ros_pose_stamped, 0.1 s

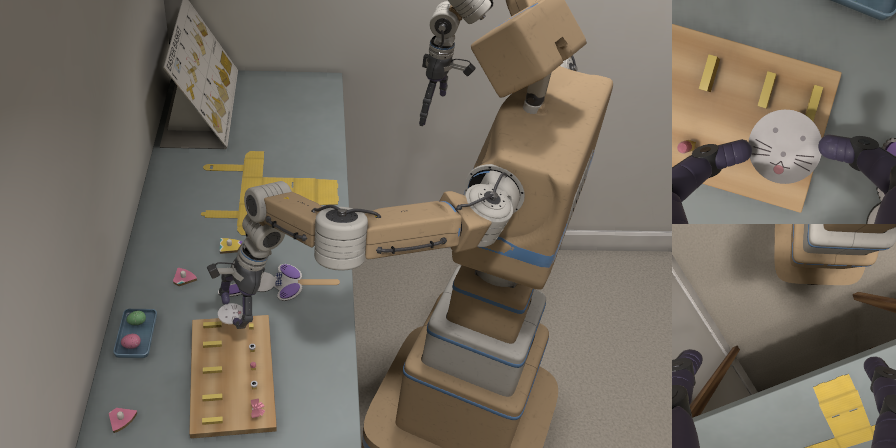R 288 -192 266, 0 0 -100, 0 100 0, 126, tips 0 -74 146, 0 74 147. L 470 499 81, 22 27 -94, 78 -63 1, 48, tips 0 34 133, 0 -31 131. Base. Camera -147 1374 1327, 29 -67 -68, -90 -43 4
right_pose: {position: {x: 0.2880, y: -0.1924, z: 0.2656}, orientation: {x: 0.000, y: -1.000, z: 0.000, w: 0.001}}
right_gripper: {position: 0.1261}
right_thumb: {thumb_x: 0.0000, thumb_y: -0.0744, thumb_z: 0.1461}
right_index: {index_x: 0.0000, index_y: 0.0736, index_z: 0.1467}
left_pose: {position: {x: 0.4698, y: 0.4990, z: 0.0808}, orientation: {x: -0.888, y: -0.424, z: -0.160, w: 0.073}}
left_gripper: {position: 0.0481}
left_thumb: {thumb_x: 0.0000, thumb_y: 0.0335, thumb_z: 0.1330}
left_index: {index_x: 0.0000, index_y: -0.0311, index_z: 0.1313}
base: {forward: 0.0000, left: 0.0000, turn_left: 0.000}

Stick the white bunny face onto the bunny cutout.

right_pose: {position: {x: 0.2880, y: -0.1926, z: 0.2656}, orientation: {x: 0.000, y: -1.000, z: 0.000, w: 0.001}}
left_pose: {position: {x: 0.4774, y: 0.4465, z: 0.0810}, orientation: {x: -0.891, y: -0.418, z: -0.160, w: 0.072}}
left_gripper: {position: 0.0326}
left_thumb: {thumb_x: 0.0000, thumb_y: 0.0293, thumb_z: 0.1318}
left_index: {index_x: 0.0000, index_y: -0.0254, index_z: 0.1294}
